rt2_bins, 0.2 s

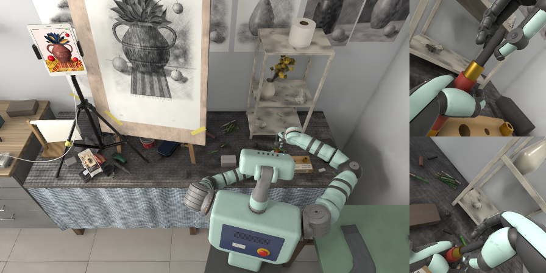R 580 -86 187, -1 0 -100, 95 31 -1, 25, tips 13 21 104, 20 58 105, 5 59 105. L 583 -136 97, 25 -96 -15, -96 -26 6, 0, tips 29 -55 86, 17 -33 55, 4 -32 55. Base. Camera -495 66 1382, 64 16 -75, 25 -97 0

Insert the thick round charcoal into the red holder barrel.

0 128 128 136 129 130 126 172 128 128 128 128 128 128 128 128 128 128 128 128 128 128 128 255 128 128 128 128 128 128 128 128 128 128 128 128
